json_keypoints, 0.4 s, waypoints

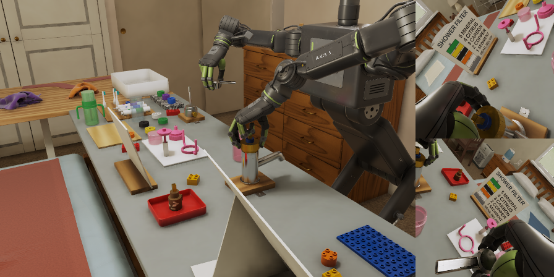R 395 -234 222, 1 0 -100, 92 40 1, 30, tips 15 23 124, 23 68 125, 6 68 125, -10 43 56, -22 42 50. L 463 117 138, 0 1 -100, -83 56 1, 45, tips 16 -16 124, 24 -77 125, 6 -77 125, -10 -41 57, -22 -41 52. Base. Camera 975 950 546, -39 -84 -37, -90 43 -4
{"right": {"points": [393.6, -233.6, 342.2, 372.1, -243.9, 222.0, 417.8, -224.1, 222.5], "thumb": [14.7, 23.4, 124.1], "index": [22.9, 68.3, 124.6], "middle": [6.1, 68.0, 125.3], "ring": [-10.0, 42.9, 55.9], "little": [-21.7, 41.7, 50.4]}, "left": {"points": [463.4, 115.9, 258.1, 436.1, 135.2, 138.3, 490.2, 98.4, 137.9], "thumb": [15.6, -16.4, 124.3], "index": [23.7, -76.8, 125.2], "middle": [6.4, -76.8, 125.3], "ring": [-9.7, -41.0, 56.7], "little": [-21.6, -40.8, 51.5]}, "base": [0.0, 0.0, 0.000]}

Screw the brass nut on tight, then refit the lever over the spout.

{"right": {"points": [393.3, -233.7, 342.8, 378.7, -241.0, 222.7, 410.7, -227.1, 223.0], "thumb": [16.7, 50.5, 115.2], "index": [21.1, 54.2, 120.1], "middle": [6.3, 54.4, 119.7], "ring": [-10.1, 43.2, 55.8], "little": [-21.1, 40.9, 51.0]}, "left": {"points": [463.4, 115.8, 257.8, 450.5, 138.4, 138.0, 475.6, 94.3, 137.7], "thumb": [16.6, -48.1, 116.3], "index": [21.8, -60.6, 122.0], "middle": [6.2, -60.5, 120.8], "ring": [-9.8, -42.8, 55.8], "little": [-21.2, -40.8, 51.4]}, "base": [0.0, -0.1, 0.000]}
